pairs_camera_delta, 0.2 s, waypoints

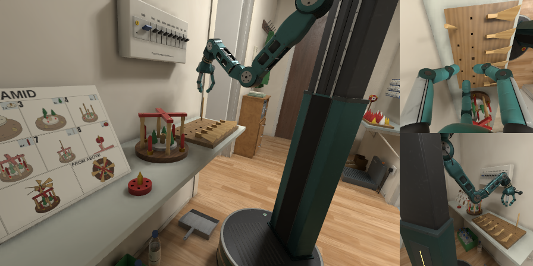R 19 -250 1122, -10 94 32, 46 33 -82, 33, tips 0 -25 152, 22 13 152, -22 12 152. Base. Camera 1112, 9 -94 -32

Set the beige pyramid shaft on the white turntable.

position x=+6 y=-18 z=+54 rotation rx=-0.1 ry=+5.8 rz=+1.7 grip=+1 thumb thumb_x=+0 thumb_y=-1 thumb_z=+0 index index_x=+0 index_y=+0 index_z=+0 middle middle_x=+0 middle_y=+0 middle_z=+0
